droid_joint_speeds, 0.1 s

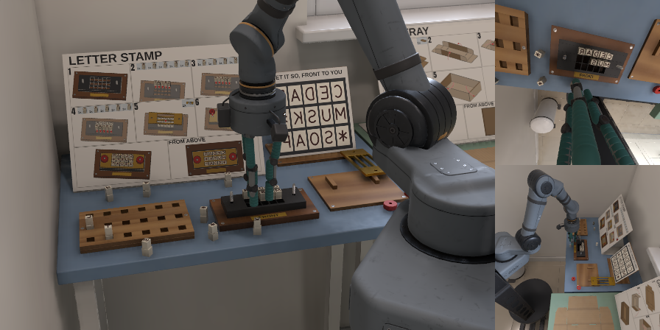R joints 48 -37 21 127 -10 37 -24, 451 -175 75, 1 -1 -100, 7 -100 1, 26. Torso joints 697. Base. Camera -56 813 658, 43 -80 -43, -89 -46 -2

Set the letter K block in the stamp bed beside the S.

[-0.13, 0.02, 0.12, 0.17, 0.04, -0.30, 0.64, 0.80, 0.000, 0.000, 0.000, 0.00]
